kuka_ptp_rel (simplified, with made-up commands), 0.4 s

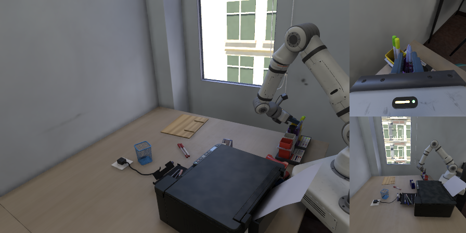R joints -17 38 120 -57 68 159, 471 -58 147, -9 -84 -53, -99 10 0, 20. Torso joints 485. Base. Camera -523 786 785, 88 -19 -43, -26 -96 -9

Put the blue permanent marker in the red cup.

PTP_REL {A1 -0.36, A2 -0.51, A3 -0.15, A4 0.52, A5 0.46, A6 -0.49}
